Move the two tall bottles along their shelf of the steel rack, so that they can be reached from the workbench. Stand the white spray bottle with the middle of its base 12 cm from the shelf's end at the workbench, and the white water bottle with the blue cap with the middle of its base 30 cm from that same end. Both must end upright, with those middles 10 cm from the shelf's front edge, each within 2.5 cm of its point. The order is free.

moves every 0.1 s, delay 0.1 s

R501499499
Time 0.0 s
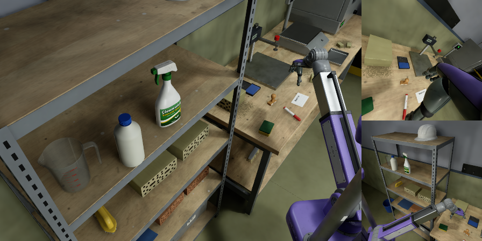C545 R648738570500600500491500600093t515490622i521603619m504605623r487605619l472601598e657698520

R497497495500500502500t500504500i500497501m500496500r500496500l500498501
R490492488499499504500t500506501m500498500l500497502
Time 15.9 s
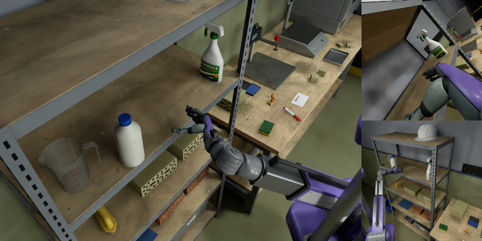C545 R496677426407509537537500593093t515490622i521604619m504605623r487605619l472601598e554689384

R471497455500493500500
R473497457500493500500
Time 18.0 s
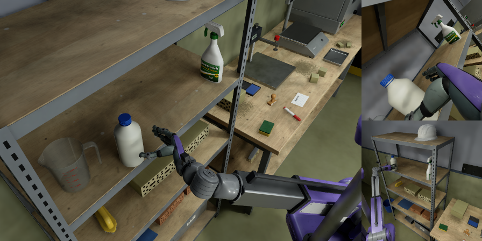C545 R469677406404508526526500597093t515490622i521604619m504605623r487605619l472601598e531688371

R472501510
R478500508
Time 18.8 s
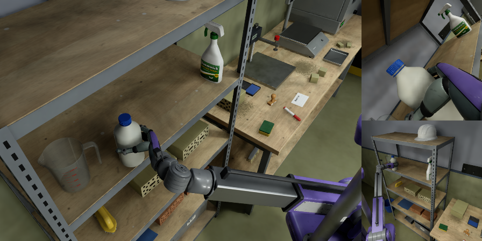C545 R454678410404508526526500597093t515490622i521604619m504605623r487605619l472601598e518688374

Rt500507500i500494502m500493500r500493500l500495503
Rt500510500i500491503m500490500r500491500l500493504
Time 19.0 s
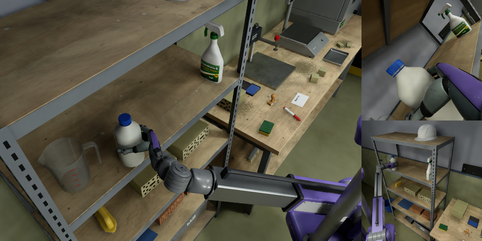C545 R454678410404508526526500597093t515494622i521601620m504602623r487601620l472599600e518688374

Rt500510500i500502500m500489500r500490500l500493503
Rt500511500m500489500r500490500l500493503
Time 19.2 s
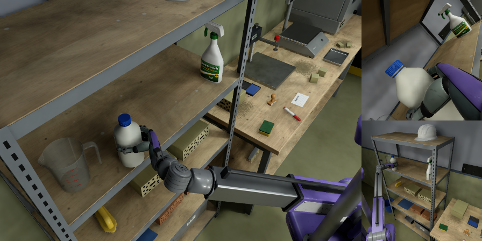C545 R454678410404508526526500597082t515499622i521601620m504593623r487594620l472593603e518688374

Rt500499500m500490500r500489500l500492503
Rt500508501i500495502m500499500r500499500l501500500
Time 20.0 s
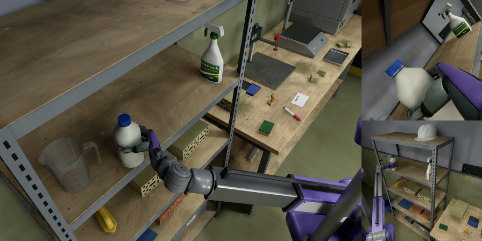C545 R454678410404509526526500597077t516500623i521595621m504590623r488592620l472593603e518688374

Rl500499500
hold
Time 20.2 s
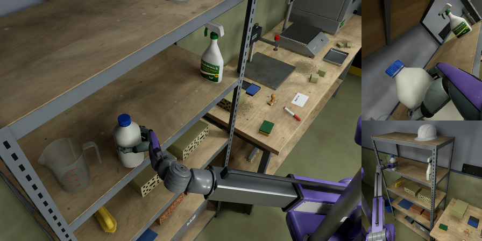C545 R454678410404509526526500597077t516501623i521595621m504590623r487592619l472592603e518688374

R501498501r501493501l500499500
R502493501
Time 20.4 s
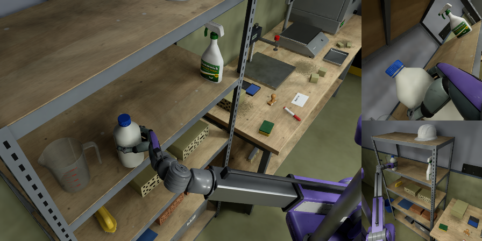C545 R453678410404509526526500597077t516501623i521595621m504590623r487592619l472592603e518688374

R502487501
R502484501r500494500l500503499
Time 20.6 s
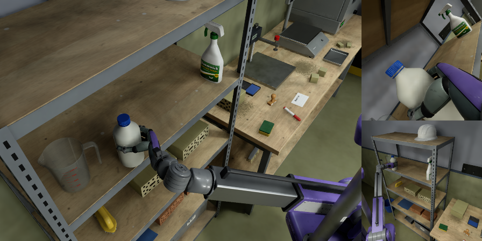C545 R453676410404509526526500597077t514501623i520595621m503590623r487592620l472591603e518686374

R502485500
R502490500
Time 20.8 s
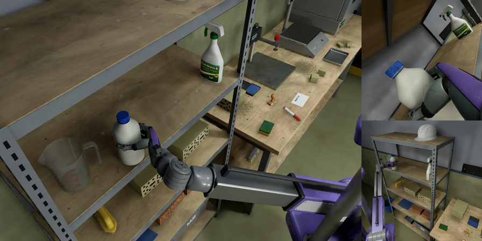C545 R453674410404509526526500597077t513501623i520595621m503590623r487593619l472594602e518684374

R502494501
Rt506546490i500482502r501492501l500499501
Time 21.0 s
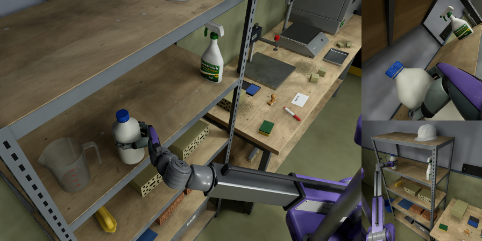C545 R454673410404509526526500597077t513501623i520595621m503590623r487593619l472594602e518683374

hold
hold
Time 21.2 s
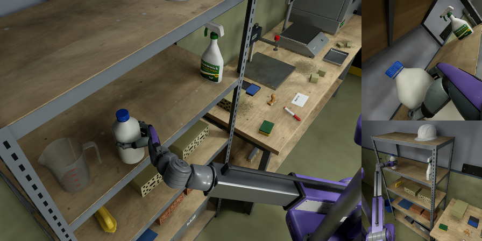C545 R454673410404509526526500597077t514501623i520596621m503590623r487592620l472593603e518683374

R506498508r500493501l500498501
R512498518
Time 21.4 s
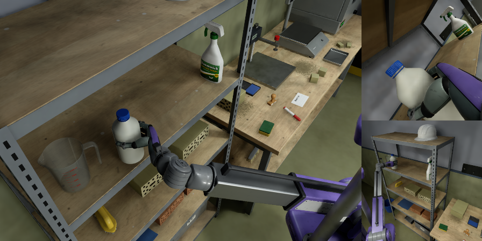C545 R454673411404509526526500597077t515501623i520596621m503590623r487592620l472592603e519683375

R520498530
R525498539i501482502r501494500l500498501
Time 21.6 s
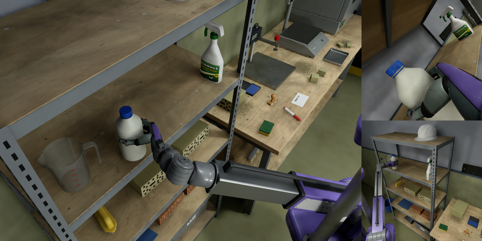C545 R457673417404508526526500597077t515501623i520596621m503590623r487592620l472592603e522683380

R529498546
R531498549
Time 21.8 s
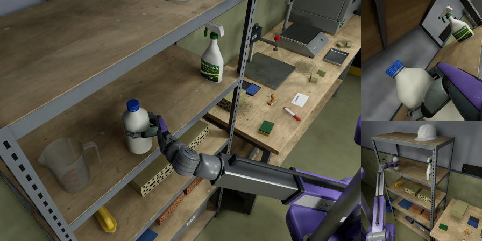C545 R463673426404508525526500597077t515501623i521596621m503590623r487592620l472591604e527683388

R532498550
R532498550
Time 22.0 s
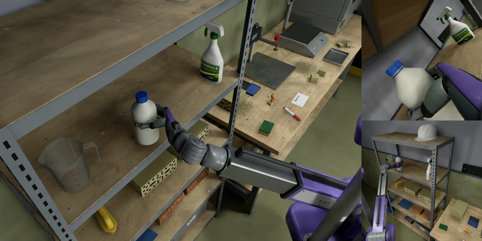C545 R469673436404508525525500597077t515501623i521596621m503590623r487592619l472591604e533684396

R532498550
R532499550
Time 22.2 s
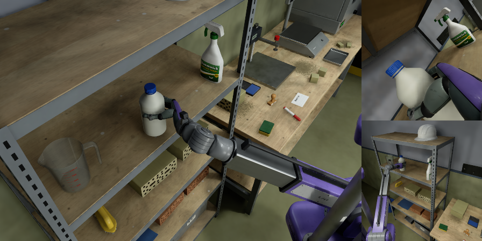C545 R475673446404508525525500597077t515501623i521596621m503590623r487592619l472591604e539684405

R531498550r500493501
R531498549
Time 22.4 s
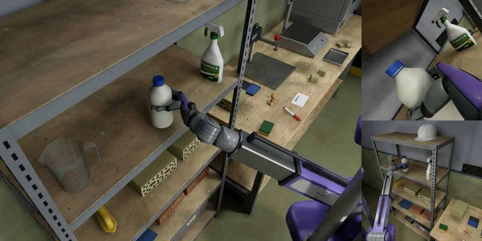C545 R481673457404508525525500597077t515501623i521596621m503590623r487592619l472591604e545684414

R532498549
R532498549
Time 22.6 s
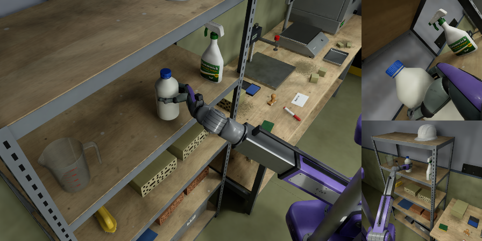C545 R488673469404508525525500597077t515501623i521596621m503590623r487592620l472591604e550685423

R530498547
R528498544
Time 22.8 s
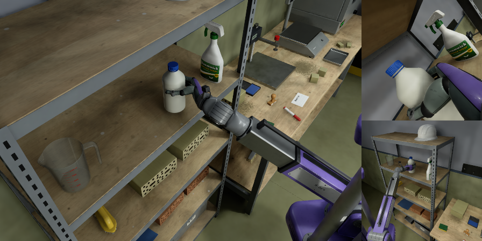C545 R492673477404508525525500597077t515501623i521596621m503590623r487592620l472591604e555685431

R525499538
R521500530
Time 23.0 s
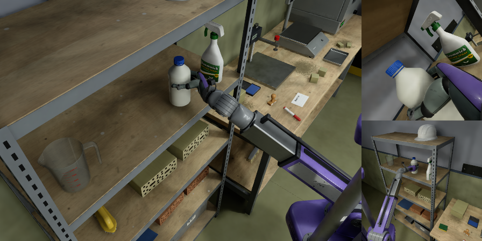C545 R497673485404508525525500597077t515501623i521596621m503590623r487592620l472591604e560685438

R514505519
R509509510
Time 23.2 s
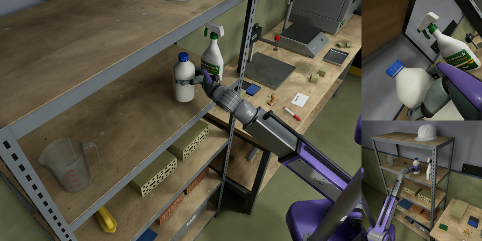C545 R500674490404508525525500597077t515501623i521596621m503590623r487592620l472591604e562686442

R505511504
R503510501
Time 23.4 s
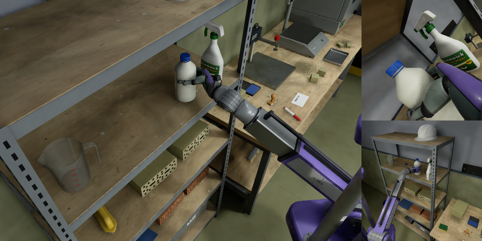C545 R501677491404508526526500597077t515501623i521596621m503590623r487592620l472591604e563689443

R501506499
hold
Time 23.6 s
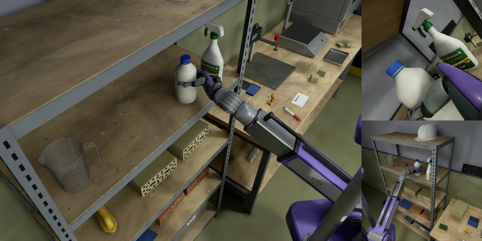C545 R501678491404508526526500597077t516501623i521596621m504590623r487592620l472591604e563690443

R501500499t502546490r500494500l499498501
hold
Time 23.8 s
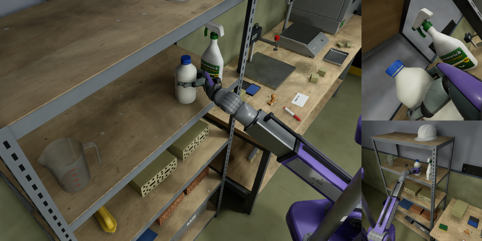C545 R501678491404508526526500597077t516501623i521596621m504590623r487592620l472591604e563690442

hold
R501498500
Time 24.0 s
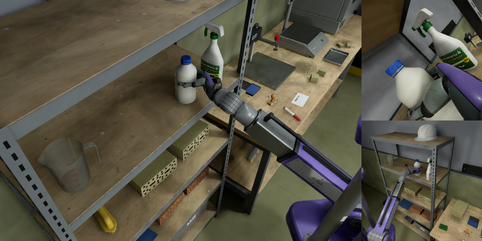C545 R501678491404508526526500597077t516501623i521596621m504590623r487592619l472591604e563690442

hold
R501498500500500500500
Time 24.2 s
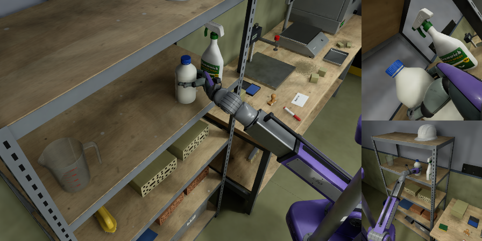C545 R501678491404509526526500597077t516501623i521596621m504590623r487592619l472591604e563690442

hold
Ri500483502r500493501l500499500
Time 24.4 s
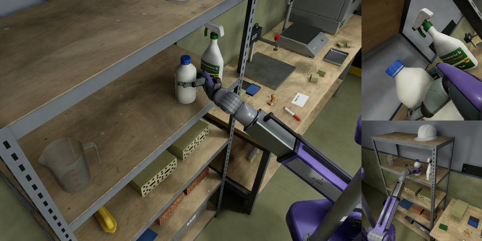C545 R501678491404508526526499597077t516501623i521596621m504590623r487592619l472591604e563690442

hold
hold
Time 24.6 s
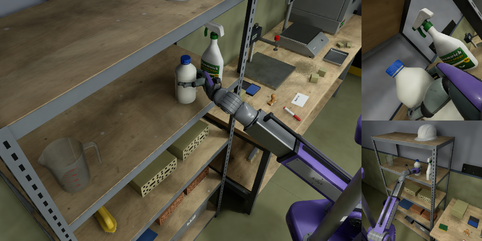C545 R501678491404508526526499597077t516502623i521596621m503591623r487592620l472591604e563690442

hold
hold
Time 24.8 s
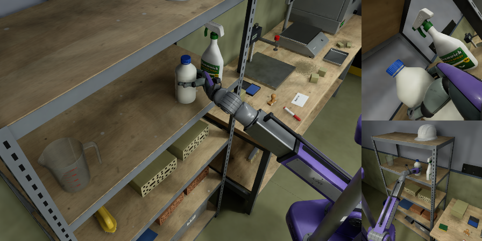C545 R501678491404509526526499597076t516502623i521596621m503591623r487593620l472591604e563690442

R502499500t500524498i501491502m500493500r500496500
Rt500499500i501500500m500499500r500499500l501500500
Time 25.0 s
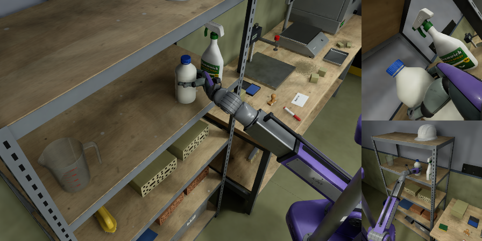C545 R501678491404509526526499597077t516502623i521596621m503591623r487593620l472591604e563690442

Ri500499500m500501500r500501500l500501500
Ri500499500
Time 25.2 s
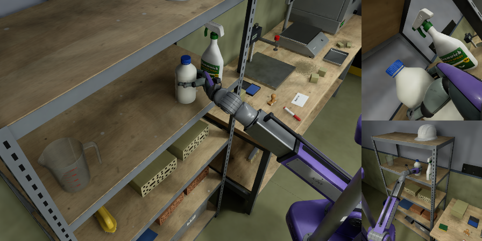C545 R501678491404508526526499597081t516498623i521597621m503592623r487593620l472592603e563690442

Rt500502500i500501500m500501500r500502500l499501500
Rt500501500m500502500l500502499
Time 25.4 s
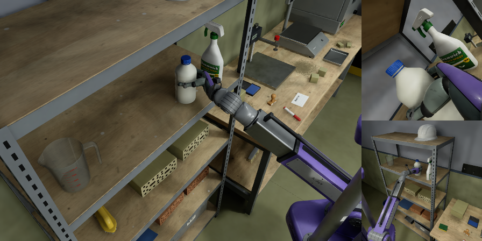C545 R501678491404509526526500597082t516498623i521597621m503592623r487594620l472592603e563690442

Rt501497500i500504499m500505500r500505500l500504498
Rt500491499i500505498m500509500r500505500l500507497
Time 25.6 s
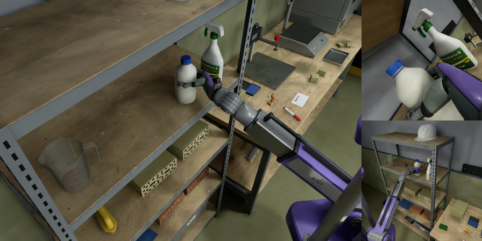C545 R501678491404509526526500597085t516497623i521599620m503595623r487596620l472594602e563690442

Rt500489499i500505498m501511500r500509500l500508496
Rt499494499i500503499
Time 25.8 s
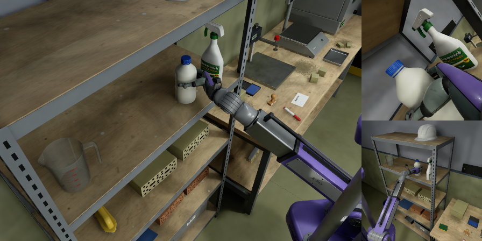C545 R501678491404509526526500597093t516490622i521603619m503602623r487601620l472599600e563690442

Rt499499500i500501500
Rr501501500
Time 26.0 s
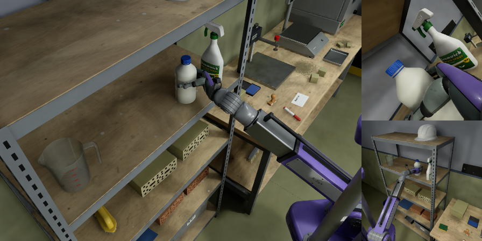C545 R501678491404509526526500597093t515489622i521604619m504605623r487605620l472602598e563690442

R506499498t500501500
R513500495t500501500
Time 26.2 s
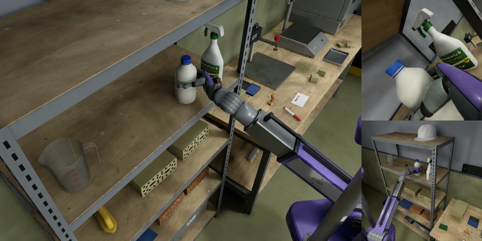C545 R502678491404509526526500597093t515489622i521604619m504605623r488605620l472602598e563690442

R523501492
R531500490499501500500
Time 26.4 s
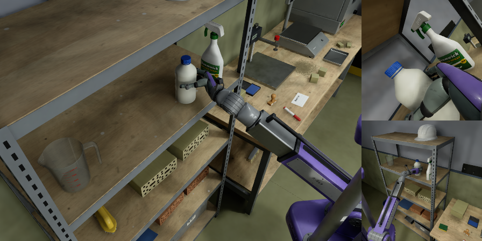C545 R506679489404508526526500597093t515490622i521604619m504605623r488605620l472602598e567691441

R538498486499504500500
R543496480500507500500
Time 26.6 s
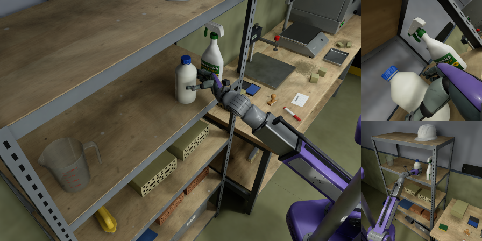C545 R513679487404509528528500596093t515490622i521604619m504605623r488605620l472602598e573691438

R543495474500509500500
R541494473500509500500
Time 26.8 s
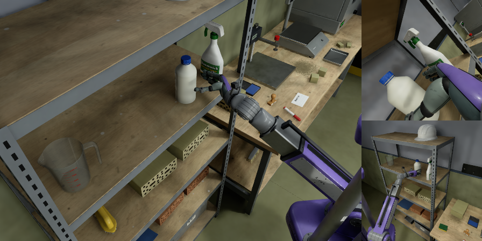C545 R522678482406509534534500594093t515490622i521604619m504605623r488605620l472602598e580691431

R533495477500508500500
R525496484500506500500
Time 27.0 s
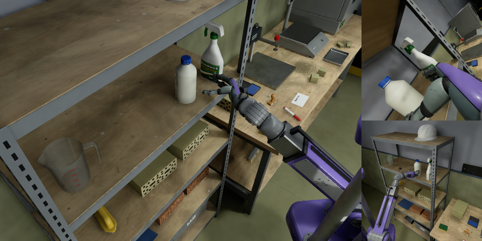C545 R529677477408509539539500592093t515490622i521604619m504605623r488605620l472602598e584691426

R515497491500504500500
R507498496
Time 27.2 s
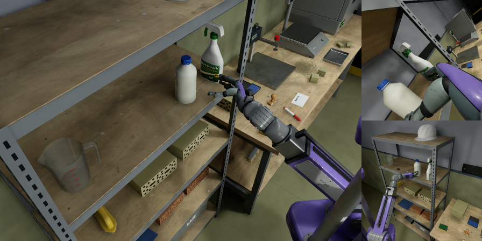C545 R533676475410509542542500591093t515490622i521604619m504605623r488605620l472602598e586691423

hold
hold
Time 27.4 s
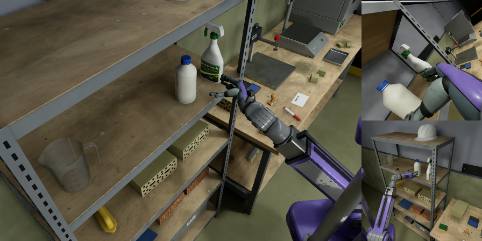C545 R533676475410509542542500591093t515490622i521604619m504605623r488605620l472602598e586691422

R502499501
hold
hold
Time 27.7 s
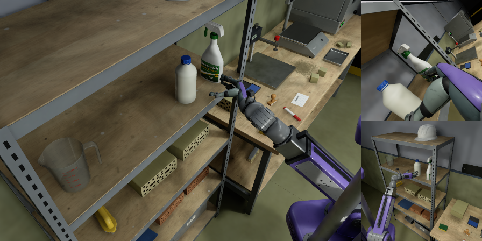C545 R533676475410509542542500591093t515490622i521604619m504605623r488605620l472602598e586691423

R501499499
hold
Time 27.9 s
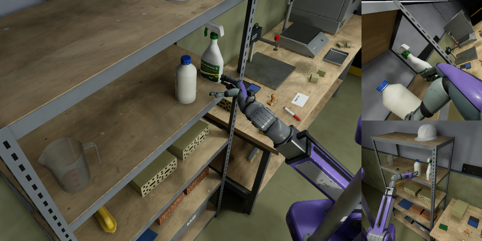C545 R533676475410509542542500591093t515490622i521604619m504605623r488605620l472602598e586691422

hold
hold
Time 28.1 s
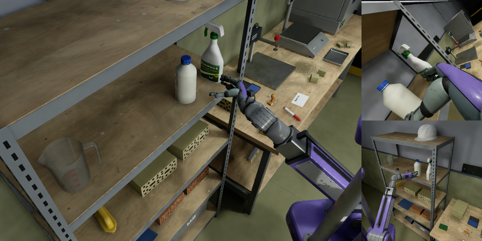C545 R533676475410509542542500591093t515490622i521604619m504605623r488605620l472602598e586690422

hold
hold
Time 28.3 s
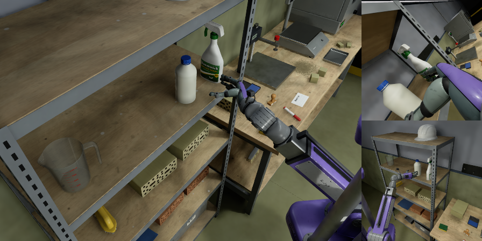C545 R533676475410509542542500591093t515490622i521604619m504605623r488605620l472602598e586690422

hold
hold
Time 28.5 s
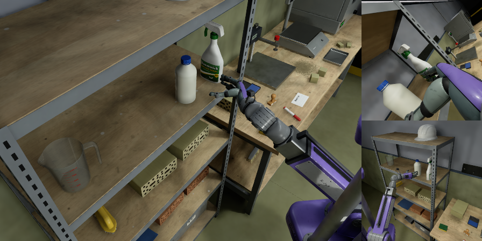C545 R533676475410509542542500591093t515490622i521604619m504605623r488605620l472602598e586690422

hold
hold
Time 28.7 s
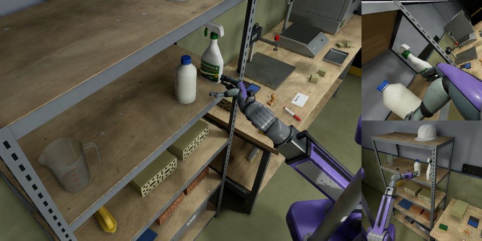C545 R533676475410509542542500591093t515490622i521604619m504605623r488605620l472602598e586690422

hold
R502499500
done
